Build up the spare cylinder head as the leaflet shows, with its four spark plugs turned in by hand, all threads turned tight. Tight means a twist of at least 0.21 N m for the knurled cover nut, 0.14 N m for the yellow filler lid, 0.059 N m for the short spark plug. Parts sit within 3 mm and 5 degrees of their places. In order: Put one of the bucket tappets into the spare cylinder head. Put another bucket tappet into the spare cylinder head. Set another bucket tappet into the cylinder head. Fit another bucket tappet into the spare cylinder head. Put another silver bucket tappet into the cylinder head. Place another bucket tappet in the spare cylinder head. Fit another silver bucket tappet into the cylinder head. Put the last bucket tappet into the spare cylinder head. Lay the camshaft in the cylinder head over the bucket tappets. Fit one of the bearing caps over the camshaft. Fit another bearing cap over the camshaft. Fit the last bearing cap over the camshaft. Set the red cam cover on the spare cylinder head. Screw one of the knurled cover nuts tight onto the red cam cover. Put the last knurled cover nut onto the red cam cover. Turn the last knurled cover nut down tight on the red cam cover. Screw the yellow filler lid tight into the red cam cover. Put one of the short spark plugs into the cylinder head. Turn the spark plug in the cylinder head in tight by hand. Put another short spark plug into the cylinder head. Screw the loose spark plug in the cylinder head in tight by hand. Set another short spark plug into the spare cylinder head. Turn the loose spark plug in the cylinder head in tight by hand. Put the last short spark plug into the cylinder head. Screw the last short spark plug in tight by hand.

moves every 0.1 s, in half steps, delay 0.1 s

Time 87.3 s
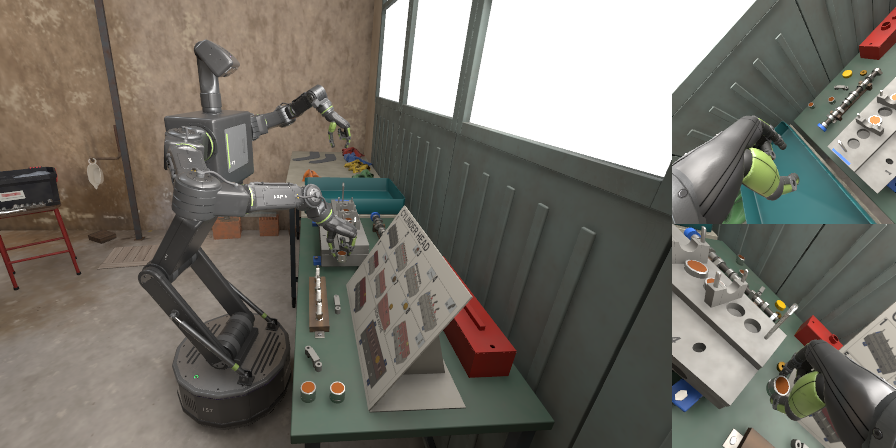C524 R508623480504600501597496525014t515525624i516565626m507544566r490540559l479540553e426561422 L502568613500600500401500515025t515481624i515425625m506456574r490460566l479461560e434547675

R504392531500506500500
R504392531500506500500
R506394531500506502500m500501499r500501499l500501499e532452519 Le500500500
R507402537500508502500e539452526
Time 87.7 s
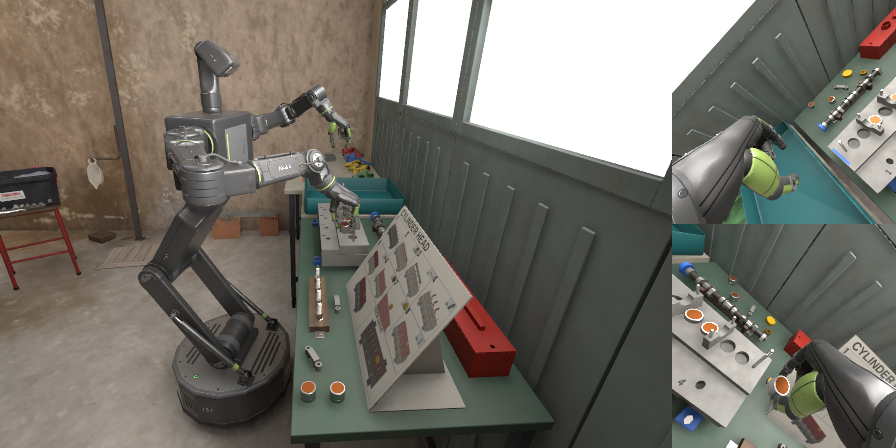C524 R509600487504600501598495521014t515525624i516565626m507544563r490541557l478541551e431554424 L502569614500600500401500515025t515481624i515425625m506456574r490460566l479461560e434547675

R511434562500508500500e553464540
R514478585500508500500r499502499
R514530585500508500500
R512564572500506500500
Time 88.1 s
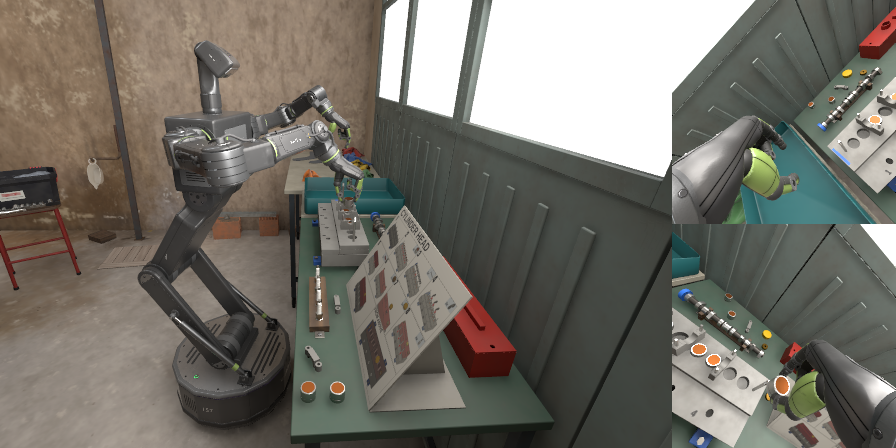C524 R512587500503600501599497515015t515525624i516565626m507545563r490542556l478541551e442546433 L502569614500600500401500515025t515481624i515425625m506456574r490460566l479461560e435548675

R508588560500506500500
R505590547500506498500
R502574527
R498554512e510524516
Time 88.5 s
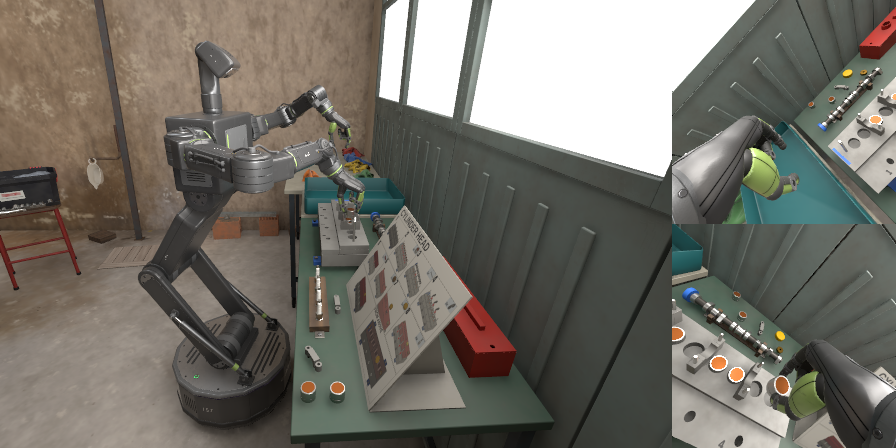C524 R514604514503600500599497510015t515525624i516565626m507545563r489543556l478541551e452555442 L502569614500600500401500515025t515481624i515425625m506456574r490460566l479461560e435548675

R498526502
hold
R498498498
hold
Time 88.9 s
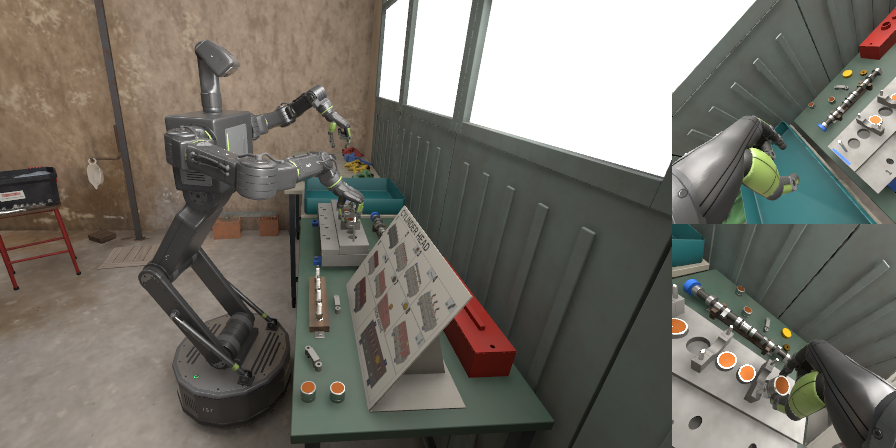C524 R515612516504600500599496510015t515525624i516565626m507545563r489543556l478541551e453558444 L502569614500600500401500515025t515481624i515425625m506456574r490460566l479461560e434547675

R498500500
R500514502498500500500
R504528503496500499500
R502528502
R498520500
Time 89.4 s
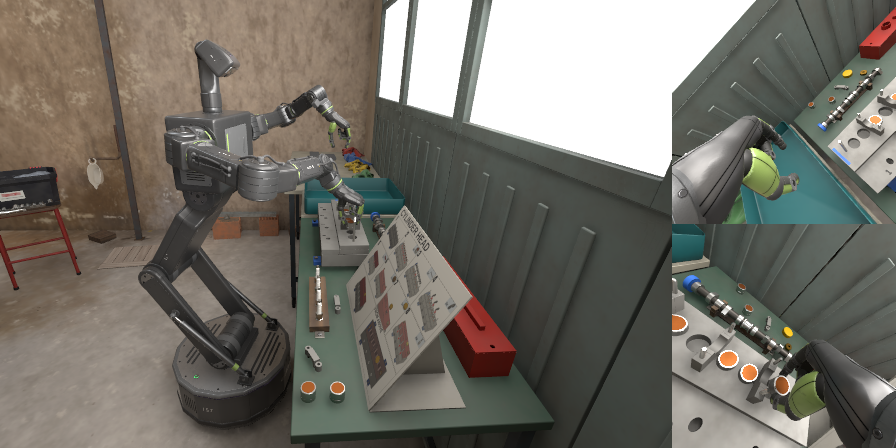C524 R515615516504600499599496510015t515525624i516565626m507545563r489543556l478541551e454560445 L502569614500600500401500515025t515481624i515425625m506456574r490460566l479461560e434547675

R498516498
R498514498
R498510500
R498500500500500498500
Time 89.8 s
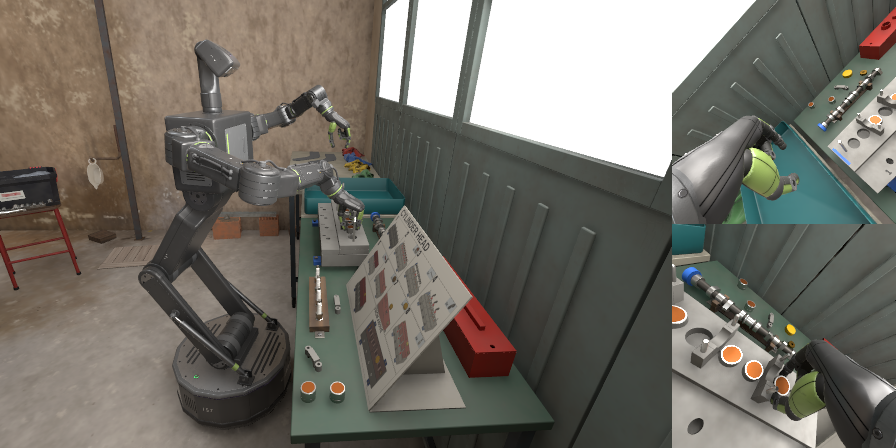C524 R515620516504600499599496510015t515525624i516565626m507545563r489543556l478541551e454562446 L502569614500600500401500515025t515481624i515425625m506456574r490460566l479461560e434547675

hold
hold
R498498498t502514497i501487496 L517516482t500506500i500494500
Rt501505499i501496499 L538538463
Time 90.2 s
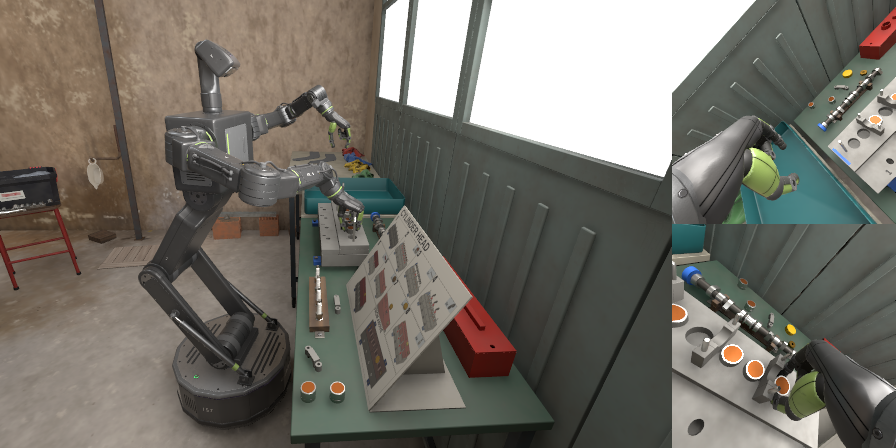C524 R515620516505600499599496510015t515525624i516565626m507545563r489543556l478541551e453563446 L502569614500600500401500515025t515481624i515425625m506456574r490460566l479461560e434547675

Rt500499500i500501500 L554554449500498500500
R498492498t500497500i501503500 L560558444500496498500
R495466493500502500500t500495500i500505500 L563562440
R490434486t500493500i500509500m500499505r500498504l500499504 L563564438
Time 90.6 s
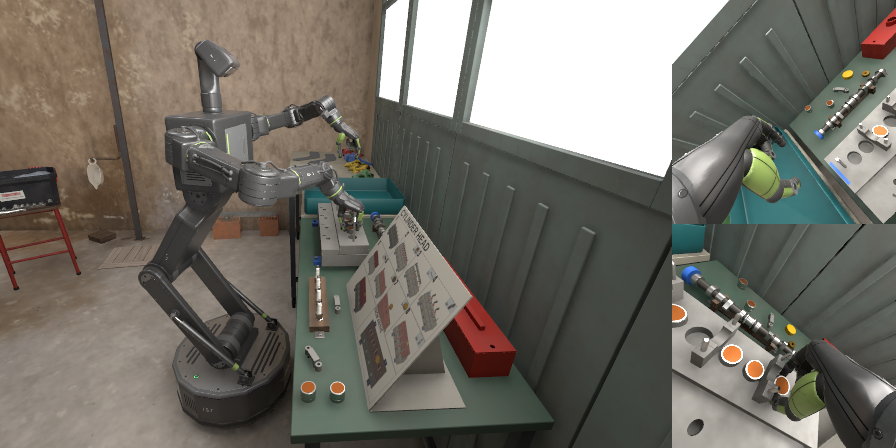C524 R516620516504600499599496510018t515523624i515567626m507545563r489543556l478541551e453563446 L513580604500600500401500514034t515487624i515420625m506456574r490460566l479461560e446548670

R480414471500504500500t500497500i499507500m500498507l500499503e485452476 L563564440499498496500
R472408454500508502500m500499509r500498507l501498506e475446464 L563562440
R467408445500508502500r500500504l501500503e467448463 L563562440500496498500
R467410445500508502500t500501500m500501504r500500504l500500503e463454464 L563564440500496498500e558524435
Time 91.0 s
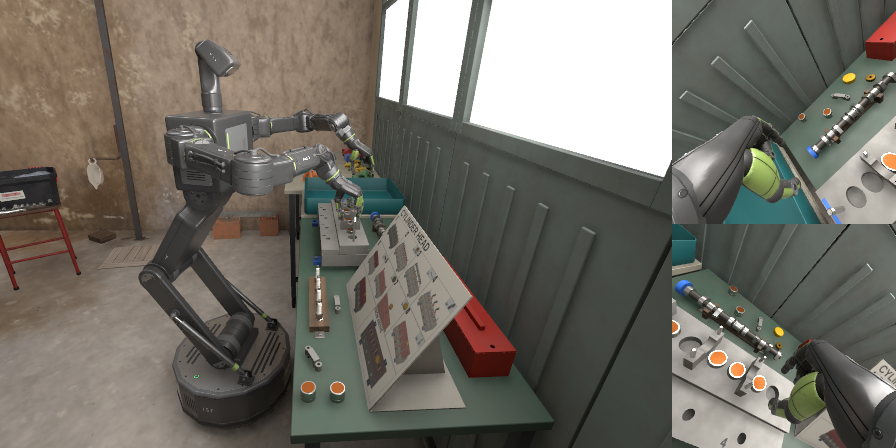C524 R512603511504600499600496506026t515518624i515575626m507543569r490541560l478540554e450553440 L528594591501600499401501513034t515487624i515420625m506456574r490460566l479461560e460552659

R467408445500508502500l500500502e461458464 L563562440e554522435
R468408443502508502500m500500502r500500502e456460466 L565562440e550526430
R461424436501508504500r500500502e447470460 L565566442500498498500e547530426
R454436425500508502500l501500501 L565562440499496496500
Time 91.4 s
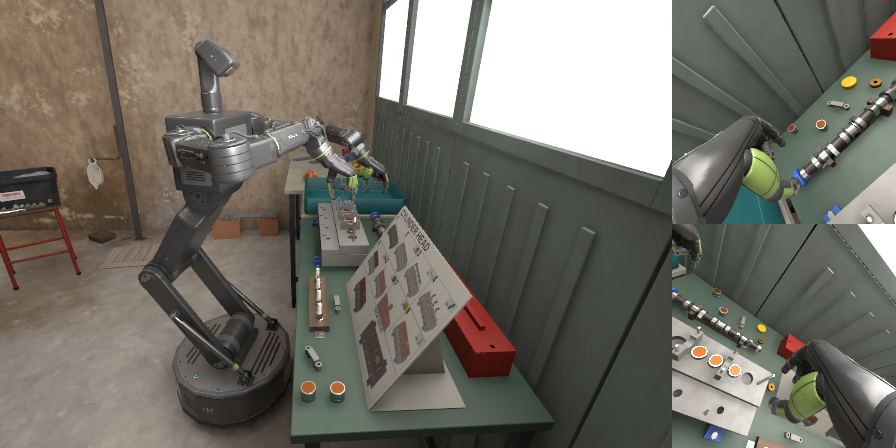C524 R505584498503600499600497500025t515519624i515575626m507544573r490541564l478540558e441544432 L542609579501600500401501511034t515487624i515420625m506456574r490460566l479461560e472558645

R449460414500508502500r500499501l501500501 L565560440
R444480407500508502500r500499501 L563564442500498498500
R444488407500508502500 L562566446500498498500
R444486407502510502500 L557568451
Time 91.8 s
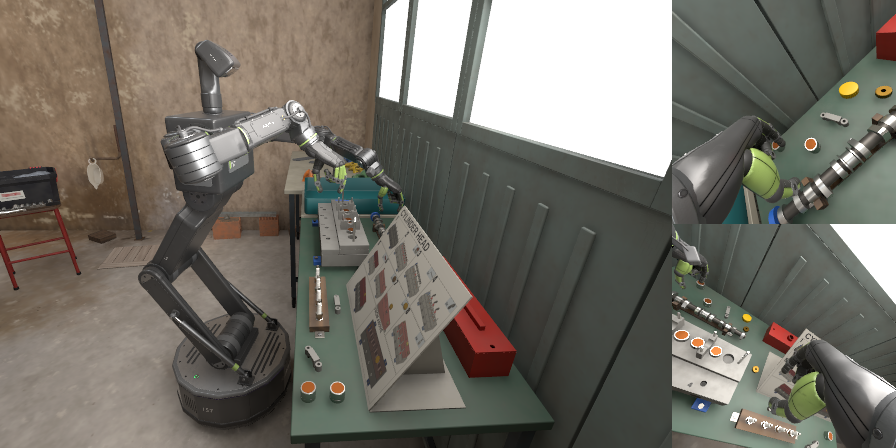C524 R495574480502600499600498494025t515519624i515575626m507543574r490540566l479539559e424542421 L556623566502600500400502510034t515487624i515420625m506456574r490460566l479461560e481565627

R446480410502510502500 L537560469501498496500
R445474414500508502500 L516550488
R452474427500506502500 L504528501498498498500
R462480442500506502500
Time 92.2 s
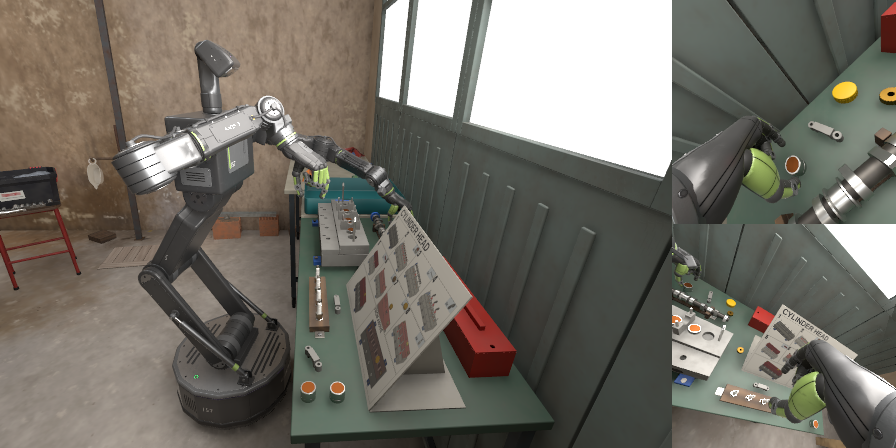C524 R485571462501600500599499487025t515519624i515575626m507543574r490540566l479539559e403546414 L565636558503600500400503509034t515487624i515420625m506456574r490460566l479461560e483572611

R478488467
hold
hold
hold
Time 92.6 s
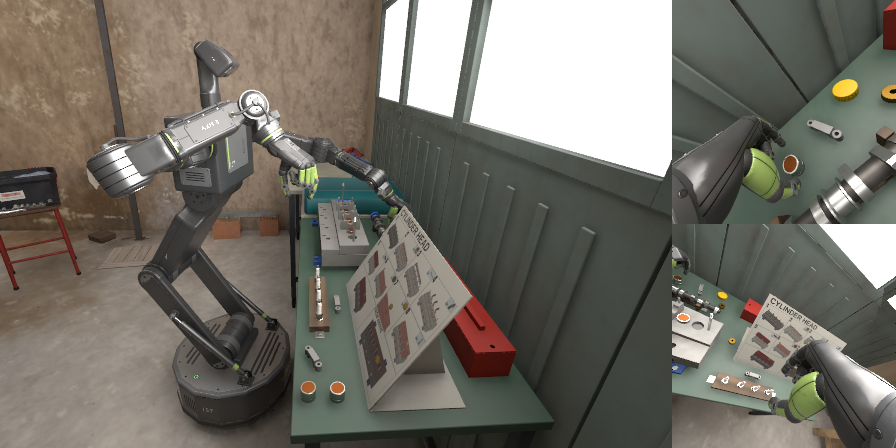C524 R478568451500600501599500484025t515519624i515575626m507543574r490540566l479540559e395547413 L565638558504600500400504508034t515487624i515420625m506456574r490460566l479461560e483573610

hold
hold
L497496504
R497496506 L497496506
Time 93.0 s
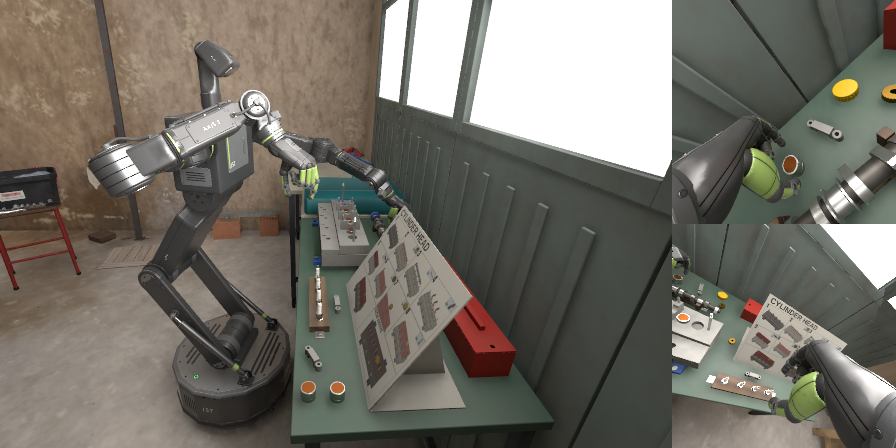C524 R478568451500600500599500484025t515519624i515575626m507543574r490540566l479539559e395547413 L565638558504600500400504508034t515487624i515420625m506456574r490460566l479461560e483573611

hold
hold
hold
R498498502 L498502502t500494500i500505500
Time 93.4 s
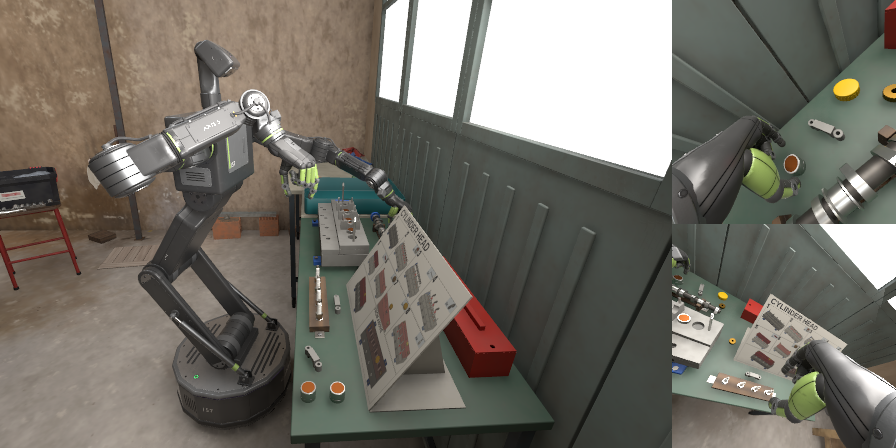C524 R478568452500600500599500484025t515519624i515575626m507543574r490540566l479540559e395547413 L565638558504600500400504508034t515487624i515420625m506456574r490460566l479461560e483573611

L496510501
L495518503i500505500
L497522504t500496500i500505500
L500514502i500505500
